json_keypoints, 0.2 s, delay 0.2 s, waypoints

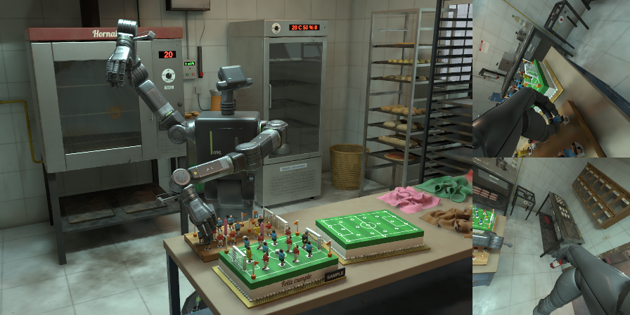R 378 -336 590, 0 0 -100, 100 0 0, 96, tips 15 -12 123, 21 106 124, 4 106 125, -13 107 122, -28 104 102. L 589 -3 73, -19 28 -94, -83 -56 0, 10, tips 15 -33 125, 24 -59 126, 7 -59 126, -10 -40 66, -21 -39 59. Base. Camera 1995 283 756, -96 -12 -26, -12 99 -1
{"right": {"points": [377.8, -335.9, 709.9, 319.5, -335.9, 590.1, 435.5, -336.1, 589.8], "thumb": [14.9, -12.0, 123.1], "index": [21.1, 105.6, 124.2], "middle": [3.9, 106.3, 125.3], "ring": [-12.5, 106.7, 121.6], "little": [-28.2, 104.3, 102.2]}, "left": {"points": [611.3, -36.9, 186.5, 576.0, -12.0, 73.5, 601.2, 5.1, 73.5], "thumb": [15.3, -33.4, 124.7], "index": [23.9, -59.0, 125.6], "middle": [6.6, -58.8, 125.7], "ring": [-9.9, -39.9, 66.3], "little": [-20.9, -38.9, 59.3]}, "base": [0.0, 0.0, 0.000]}

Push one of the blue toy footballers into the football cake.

{"right": {"points": [376.7, -335.9, 710.3, 318.6, -335.6, 590.4, 434.6, -335.8, 590.3]}, "left": {"points": [610.9, -37.3, 185.4, 580.0, -9.5, 72.3, 596.5, 1.7, 72.3], "thumb": [16.6, -46.7, 120.0], "index": [22.7, -52.4, 123.5], "middle": [5.6, -52.4, 122.4], "ring": [-9.9, -40.4, 63.8], "little": [-20.9, -38.9, 57.3]}, "base": [0.3, -0.1, -0.001]}
